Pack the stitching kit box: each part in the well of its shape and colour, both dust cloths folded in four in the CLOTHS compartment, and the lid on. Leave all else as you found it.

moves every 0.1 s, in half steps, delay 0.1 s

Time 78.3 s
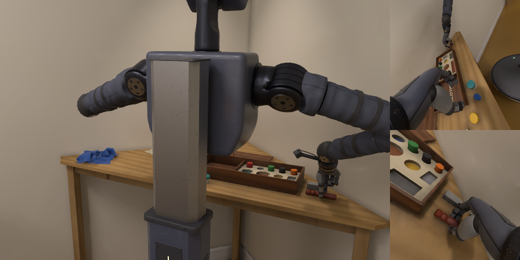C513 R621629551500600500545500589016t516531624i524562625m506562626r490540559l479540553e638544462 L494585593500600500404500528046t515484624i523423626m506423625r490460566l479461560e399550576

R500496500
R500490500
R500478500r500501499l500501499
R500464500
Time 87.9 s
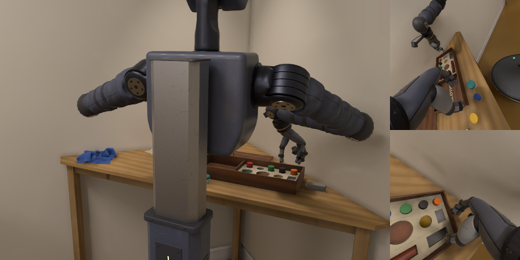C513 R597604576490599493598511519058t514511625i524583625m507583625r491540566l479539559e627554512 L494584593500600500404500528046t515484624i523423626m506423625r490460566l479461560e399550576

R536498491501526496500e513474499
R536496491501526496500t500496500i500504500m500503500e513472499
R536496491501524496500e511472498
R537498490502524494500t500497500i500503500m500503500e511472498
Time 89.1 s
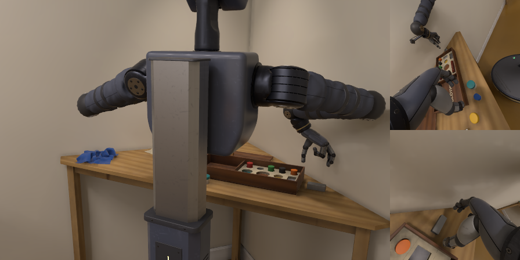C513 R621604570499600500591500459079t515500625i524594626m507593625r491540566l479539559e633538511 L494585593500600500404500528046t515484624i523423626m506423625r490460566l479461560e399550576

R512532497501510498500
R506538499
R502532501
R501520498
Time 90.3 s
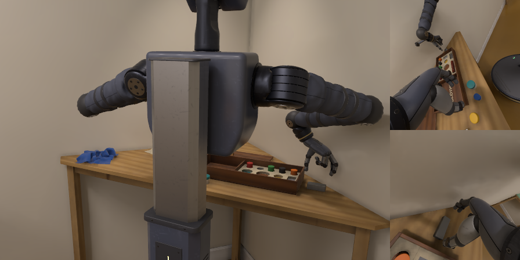C513 R623612569500600500590500455080t515499625i524594626m507594625r491540566l479539559e632542511 L494585593500600500404500528046t515484624i523423626m506423625r490460566l479461560e399550576

R500508500
R500510500
R500510500
R498510499
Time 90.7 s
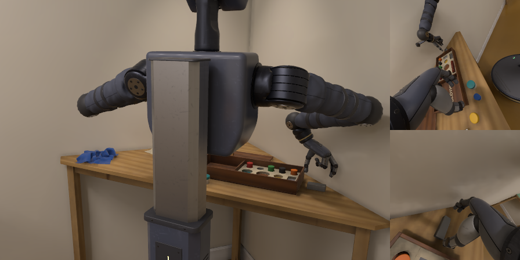C513 R623614569500600500590500455080t515499625i524594626m507594625r491540566l479539559e632543512 L494585593500600500404500528046t515484624i523423626m506423625r490460566l479461560e399550576

R498510499
R500512500
R500512500
R500510500
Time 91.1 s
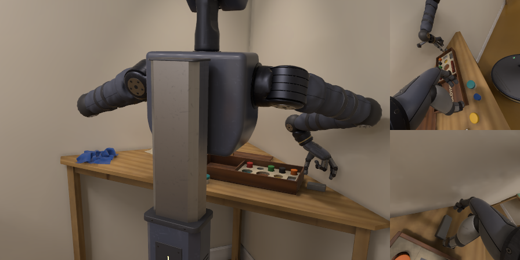C513 R623617569500600500590500455080t515499625i524594626m507594625r491540566l479539559e631544512 L494585593500600500404500528046t515484624i523423626m506423625r490460566l479461560e399550576

R500510500
R500512500
R500512500
R500510500
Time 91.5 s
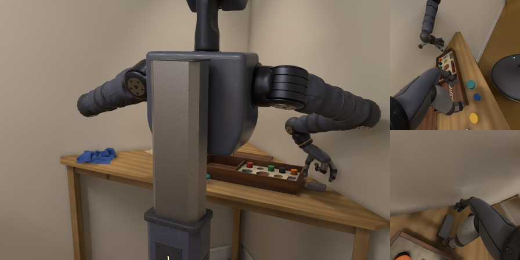C513 R623619569500600500590500455080t515499625i524594626m507594625r491540566l479539559e631545512 L494585593500600500404500528046t515484624i523423626m506423625r490460566l479461560e399550576

R498510499
R498510499e498496506
R500512500e498496506
R502510501e498502503
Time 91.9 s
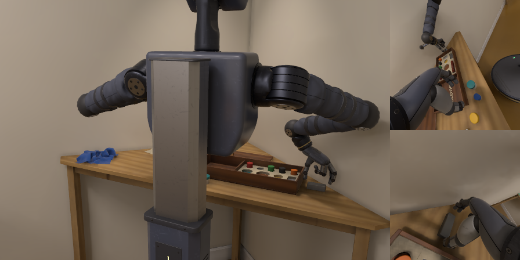C513 R623622569500600500590500456080t515499625i524594626m507594625r491540566l479539559e630545513 L494584593500600500404500528046t515484624i523423626m506423625r490460566l479461560e399550576

R500510500e497508500
R499510502
R498512499499500502500
R498512499
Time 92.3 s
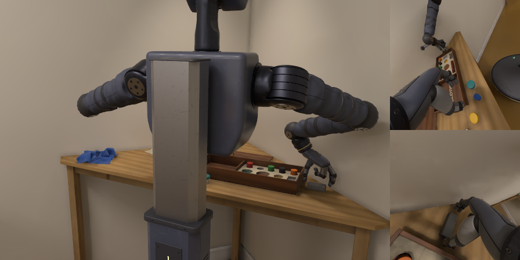C513 R623624570500600500590500455080t515499625i524594626m507594625r491540566l479539559e630546513 L494585593500600500404500528046t515484624i523423626m506423625r490460566l479461560e399550576

R500510500
R500510500
R500510500
R500506500
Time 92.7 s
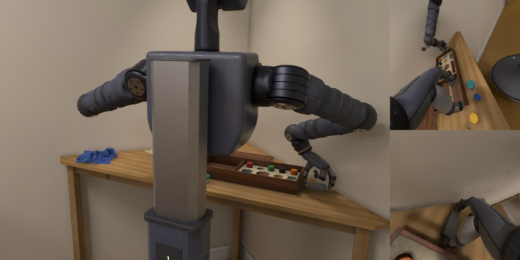C513 R623626569500600499590500455080t515499625i524594626m507594625r491540566l479539559e629548513 L494585593500600500404500528046t515484624i523423626m506423625r490460566l479461560e399550576

R500502500
hold
hold
Rt500506500i500494500m500493500
Rt500511500i500489500m500488500
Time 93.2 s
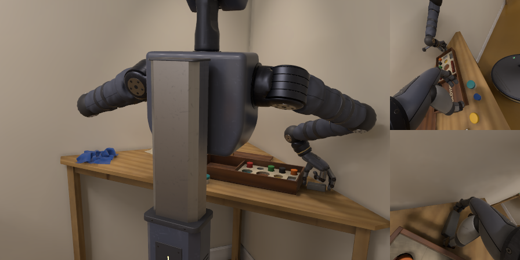C513 R623627570500600499590500455079t515500625i524594626m507594625r491540566l479539559e629548514 L494585593500600500404500528046t515484624i523423626m506423625r490460566l479461560e399550576

Rt500510500i500489500m500488500
Rt500501500i500489500m500496500
Rt500505500i500499500m500498500
Rt501515500i499498500m499496499r499501498l500501498
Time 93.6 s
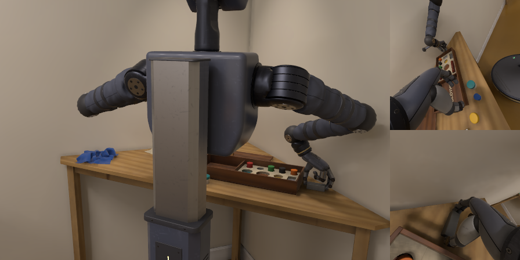C513 R623627570500600499590500455067t515503624i524584626m507585625r491540566l479539559e629548514 L494585593500600500404500528046t515484624i523423626m506423625r490460566l479461560e399550576

Rt502525499i499495500m499493499r500500497l501500497
Rt501522499i499492500m500491499r500500497l501500497
Rt501521498i499489499m500488498r500500497l501500498
Rr500500497l500500498
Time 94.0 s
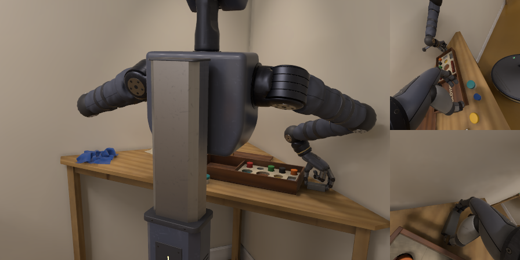C513 R623627570500600499590500455065t515507625i524587626m506586625r490540563l479539556e629548514 L494585593500600500404500528046t515484624i523423626m506423625r490460566l479461560e399550576

Rt500520498r500500497l500500498
Rt500521498r500500497l500500498
hold
Rr500501498l500501498
hold
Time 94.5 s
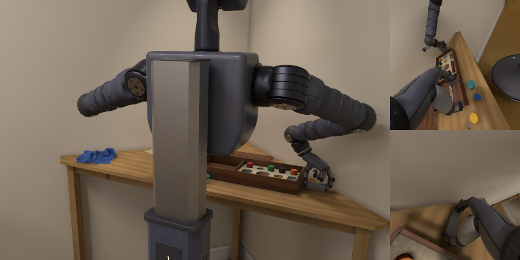C513 R623627570500600499590500455065t515506624i523585625m506585625r491541558l479540553e629548514 L494585593500600500404500528046t515484624i523423626m506423625r490460566l479461560e399550576

hold
R500494500r499501498l500501499
R500488500
R500478500
R500470500r500502499l500501499
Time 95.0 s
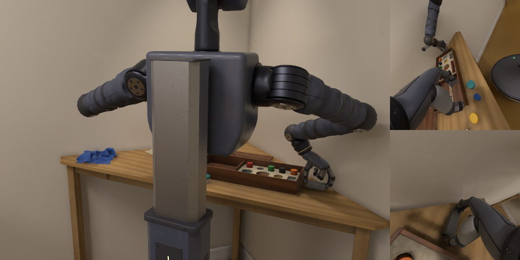C513 R623624570500600499590500455065t515506624i523585625m506585625r490541556l478541552e629547513 L494585593500600500404500528046t515484624i523423626m506423625r490460566l479461560e399550576

R500464500
R498462499
R500460500
R500460500e508476499
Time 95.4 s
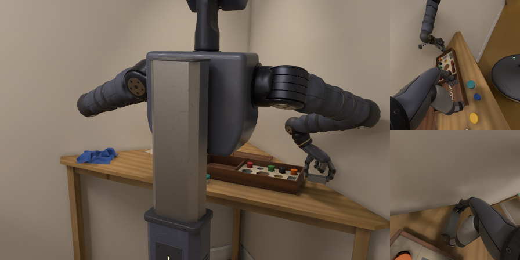C513 R623617569500600500590500455065t515506624i523585625m506585625r490543556l478542551e631545512 L494585593500600500404500528046t515484624i523423626m506423625r490460566l479461560e399550576

R498462499
R496466499
R490470500
R484476501
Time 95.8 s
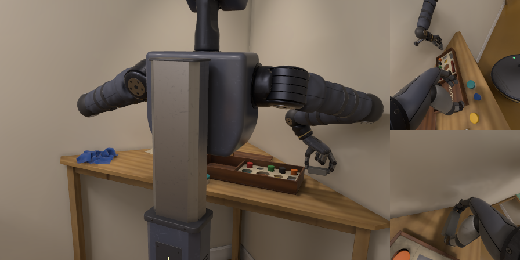C513 R621609569500600500590500455065t515506624i523585625m506585625r490543556l478542551e632540512 L494585593500600500404500528046t515484624i523423626m506423625r490460566l479461560e399550576

R477482501
R470488501
R466494500
R463500500e490500517
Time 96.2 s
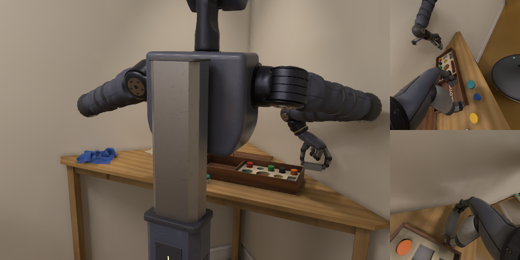C513 R615606570500600500590500455065t515506624i523585625m506585625r490543556l478542551e631540514 L494585593500600500404500528046t515484624i523423626m506423625r490460566l479461560e399550576

R460500501e490492520
R460498501e489484526
R460500501e487482528
R462500502e486480530
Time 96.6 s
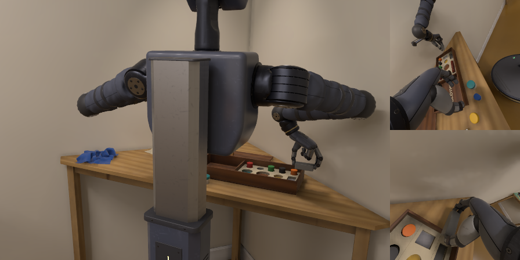C513 R608606570500600500590500455065t515506624i523585625m506585625r490543556l478542551e629538518 L494585593500600500404500528046t515484624i523423626m506423625r490460566l479461560e399550576

R463500500e486478530
R460498501e482480532
R460498501e480480532
R461500499e483480527
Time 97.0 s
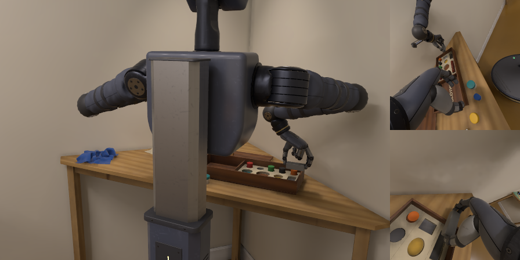C513 R599606570500600500590500455065t515506624i523585625m506585625r490543556l478542551e626534525 L494584593500600500404500528046t515484624i523423626m506423625r490460566l479461560e399550576

R463502500500498500500
R464504502
R470510501500500500500
R477516501
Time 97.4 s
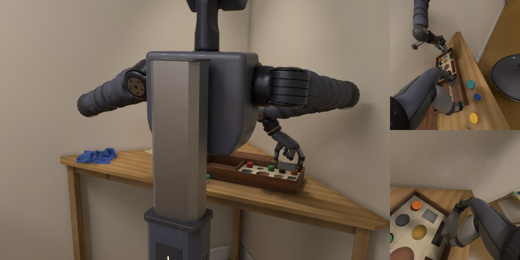C513 R591607570500600500590500456065t515506624i523585625m506585625r490543556l478542551e622533530 L494585593500600500404500528046t515484624i523423626m506423625r490460566l479461560e399550576

R483520500
R488526499
R496528499
R498526499
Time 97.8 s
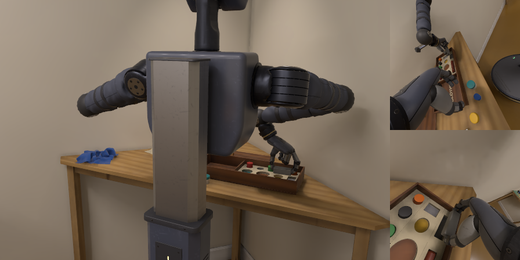C513 R588613571500600500590500456065t515506624i523585625m506585625r490543556l478542551e619537533 L494585593500600500404500528046t515484624i523423626m506423625r490460566l479461560e399550576

R500518500
R500510500
hold
hold
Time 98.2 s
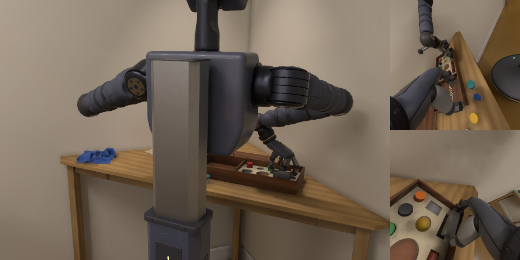C513 R588615571500600500590500456065t515506624i523585625m506585625r490543556l478542551e618539533 L494585593500600500404500528046t515484624i523423626m506423625r490460566l479461560e399550576

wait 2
R500500500
R500502500
R500506500
R500508500
R500508500
R502510501
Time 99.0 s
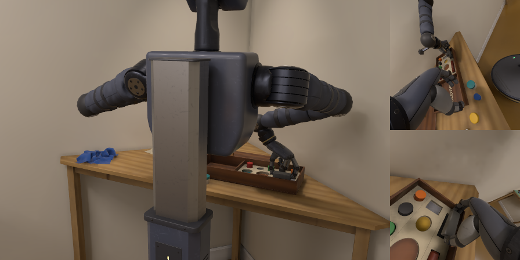C513 R588617571500600500590500456065t515506624i523585625m506585625r490543556l478542551e618540533 L494585593500600500404500528046t515484624i523423626m506423625r490460566l479461560e399550576

R502510501
R500508500
R500508500
R500510500
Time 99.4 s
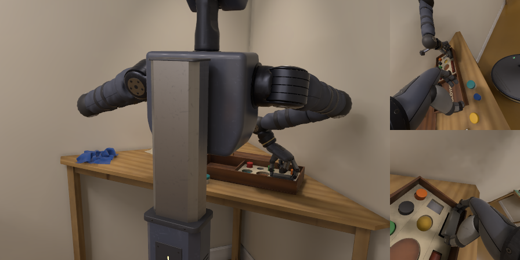C513 R588619571500600500590500456065t515506624i523585625m506585625r490543556l478542551e618541533 L494585593500600500404500528046t515484624i523423626m506423625r490460566l479461560e399550576

R500510500
R500510500
R501510498e498498503
R501508498t500522498i500491500m500490498
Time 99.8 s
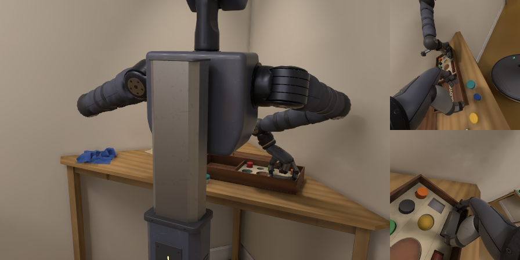C513 R588621571500600500590500456065t515506624i523585625m506585625r490543556l478542551e617542533 L494585593500600500404500528046t515484624i523423626m506423625r490460566l479461560e399550576

hold
R501504498502500501500
hold
hold
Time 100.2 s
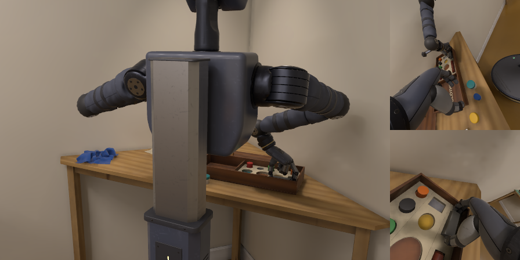C513 R587622571500600500590500456065t514506624i524585625m507585625r490543556l478542551e617542534 L494585593500600500404500528046t515484624i523423626m506423625r490460566l479461560e399550576

R500500500500500500500
hold
hold
hold
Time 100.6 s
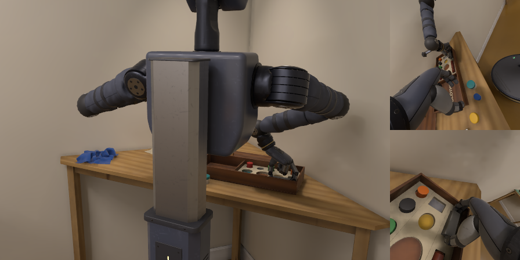C513 R587622571501600500590500456065t514506624i524585625m507585625r490543556l478542551e616542534 L494585593500600500404500528046t515484624i523423626m506423625r490460566l479461560e399550576

Rt501521499
Rt500510500i500496500m500495499
Rt500499500i500501500m500501500
Rt500499500i500502500m500502500
Rt500498500i500503500m500503500
Rt500497500i500504500m500505500
Rt500497500
Rm500505500
Rm500505499
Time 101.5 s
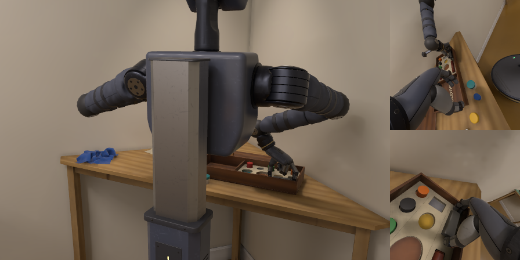C513 R587622571500600500590500456073t514501624i524591625m507587626r490543556l478542551e616542534 L494585593500600500404500528046t515484624i523423626m506423625r490460566l479461560e399550576

Rm500506499
hold
Rm500506500
Rm500507500
hold
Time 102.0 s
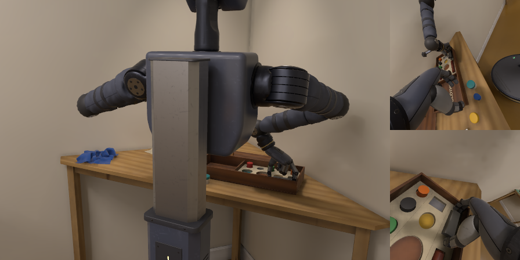C513 R587622571500600500590500456074t514501624i524591625m507589625r490543556l478542551e616542534 L494585593500600500404500528046t515484624i523423626m506423625r490460566l479461560e399550576

Rm500507499
hold
R505498496m500507499
R507496497m500508499
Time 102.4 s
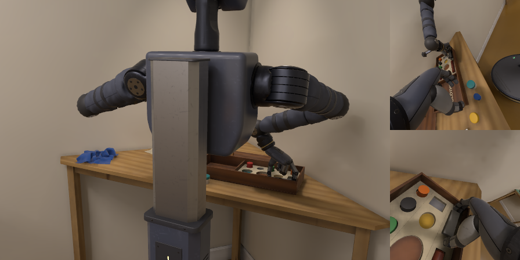C513 R587622571500600500590500456074t514501624i524591625m507589625r490543556l478542551e616542534 L494585593500600500404500528046t515484624i523423626m506423625r490460566l479461560e399550576

R507490497
R505484496
R505480496
R504476498
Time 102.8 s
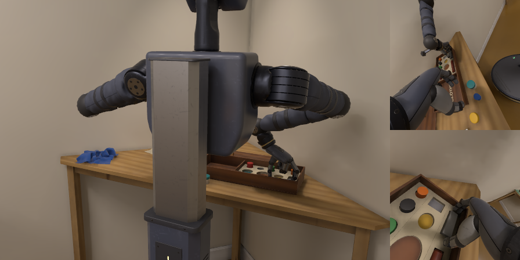C513 R587619571500600500590500456076t514501624i524591625m507592625r490543556l478542551e617541533 L494585593500600500404500528046t515484624i523423626m506423625r490460566l479461560e399550576

R502474501m500502500
R499474502t500501500m500497501r500498504l500498503
R499476502m500495501l500499503
R500478500r500498507l501498506
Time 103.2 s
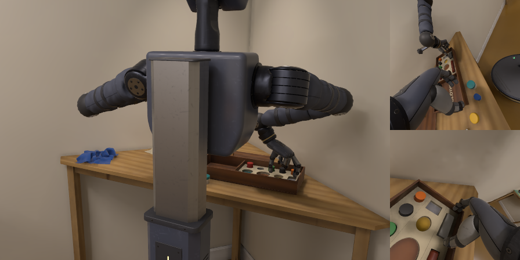C513 R588614571500600500590500456077t514501624i524591625m507595625r490542558l478541552e618538533 L494585593500600500404500528046t515484624i523423626m506423625r490460566l479461560e399550576

R500484500l501500503
R500490500r500500504l500500503
R500494500r500500502l500500502
Rt501501500r500500502
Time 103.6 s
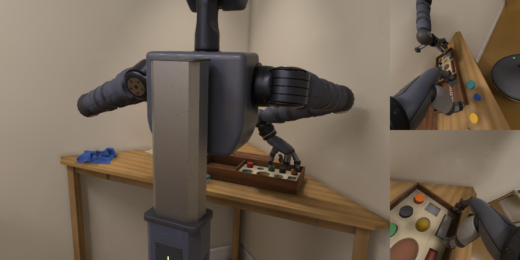C513 R588611571500600500590500456075t514501624i524591625m507592625r490541564l478540557e619536533 L494585593500600500404500528046t515484624i523423626m506423625r490460566l479461560e399550576

Rr500500502
Rl500500501
hold
R500496497500498500500
R501492496500496500500t500501500m500499500l501499501 L500504500
R503480492500490500500 L501508498
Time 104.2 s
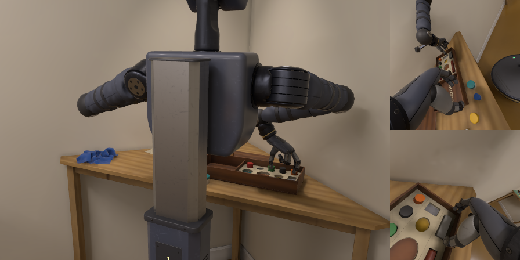C513 R588610571500600500590500456074t515502624i524591625m507592625r490541566l478540559e619536533 L494585593500600500404500528046t515484624i523423626m506423625r490460566l479461560e399550576

R505468486500484500500t500501500i500499500e516464492 L501510498t500499500
R507458480500478500500m500499500e517452490 L501514498500498500500
R509454477500476500500t500501500e522444484 L501518498
R510456475500474500500i500499500m500498500e523450477 L502518497
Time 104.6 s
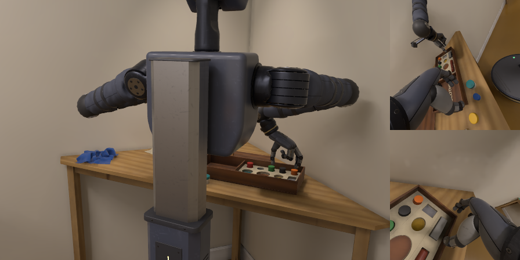C513 R589603567500600500595500469072t515503624i524590625m506591625r490541566l479539560e623526530 L494588592500600500404500527045t515483624i523423626m506423625r490460566l479461560e399551575

R510462475499472502500m500499500e520462475 L502518497500498500500m500501500
R512472477497474500500 L501518498
R513482478498474499500 L501518498
R513488478500474500500 L501518498500498500500
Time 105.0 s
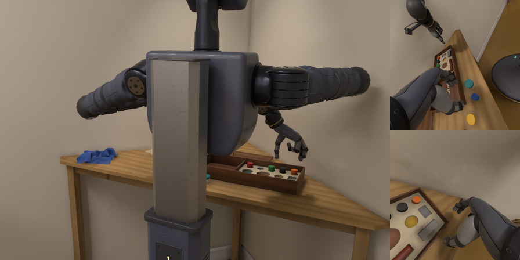C513 R591596563500600500599500487071t515504624i524590625m506590625r490541566l479539560e627520525 L495591592500600500403500526045t515483625i523423626m506423625r490460566l479461560e399552574

R515492476500474500500 L501518498i500501500
R516492477500472500500 L502518497
R516492477500472500500 L501518498500498500500
R515494476500474500500 L501518498
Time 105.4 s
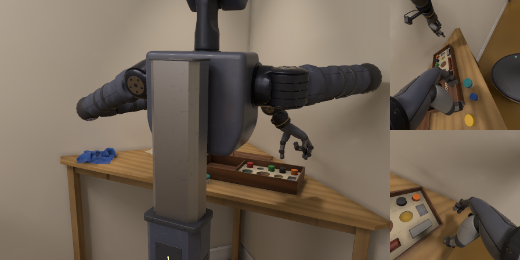C513 R594594558500600500600500508071t515504624i524590625m506590625r490541566l479539560e632517517 L495595592500600500403500525045t515483624i523424626m506424625r490460566l479461560e399554573

R515494476500474500500 L501518498t500499500
R513492478500474500500 L501518498500498500500
R513492478500474500500e517484453 L501518498
R515492476500472500500 L502518497
